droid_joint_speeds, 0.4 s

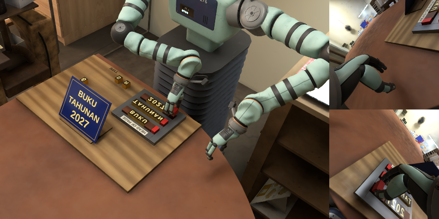R joints 71 3 -84 98 73 -122 149, 332 126 813, -11 0 -99, 99 0 -11, 25, tips 13 19 104, 18 57 105, 4 58 105. L joints 47 97 -76 122 43 -28 67, 410 371 838, 0 0 -100, -97 26 0, 43, tips 12 -12 104, 17 -67 105, 3 -67 105. Torso joints 243. Base. Camera 1137 648 1771, -58 -41 -71, -64 76 9

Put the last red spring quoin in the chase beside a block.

[0.01, -0.03, -0.01, -0.05, 0.06, -0.07, 0.05, 0.87, 0.000, 0.000, 0.000, 0.000, 0.000, 0.000, 0.000, 0.000, 0.000, 0.00, 0.00, 0.00, 0.00, 0.00, 0.00, 0.00, 0.47, 0.000, 0.000, 0.000, 0.000, 0.000, 0.000, 0.000, 0.000, 0.000, 0.000, 0.000, 0.000, 0.000]
